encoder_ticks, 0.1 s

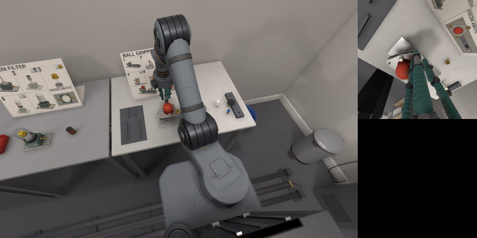R joints -16 9 42 104 -10 39 -91, 587 93 123, 1 0 -100, 100 -2 1, 30. Torso joints 825. Camera 6 153 843, 51 -12 -85, -23 -97 0
1862,2149,2526,3231,1933,2493,1010,30,825

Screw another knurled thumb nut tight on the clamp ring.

1912,2080,2523,3244,1938,2483,717,30,825
